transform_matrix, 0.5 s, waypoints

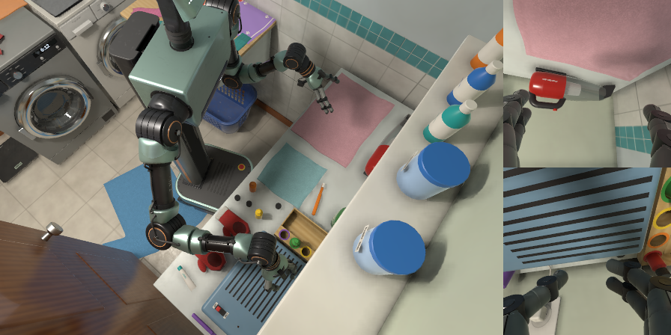R 541 -490 1007, 41 -22 -88, 47 88 -1, 44, tips 0 -31 146, 12 30 147, -12 30 147. L 520 239 1062, 77 0 -64, 0 100 0, 126, tips 0 75 145, 12 -74 147, -12 -74 147. Base. Camera 444 -526 2033, -12 35 -93, 94 33 0
right matrix: -0.781 0.468 0.413 0.541 0.411 0.883 -0.225 -0.490 -0.470 -0.006 -0.883 1.007; gripper: 0.044; thumb: 0.000 -0.031 0.146; index: 0.012 0.030 0.147; middle: -0.012 0.030 0.147
left matrix: -0.644 -0.005 0.765 0.520 -0.004 1.000 0.003 0.239 -0.765 -0.001 -0.644 1.062; gripper: 0.126; thumb: 0.000 0.075 0.145; index: 0.012 -0.074 0.147; middle: -0.012 -0.074 0.147
base: 0.000 0.000 0.000

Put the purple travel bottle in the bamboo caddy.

right matrix: -0.697 0.561 0.447 0.539 0.473 0.828 -0.301 -0.610 -0.539 0.001 -0.842 1.013; gripper: 0.047; thumb: 0.000 -0.032 0.146; index: 0.012 0.031 0.147; middle: -0.012 0.031 0.147
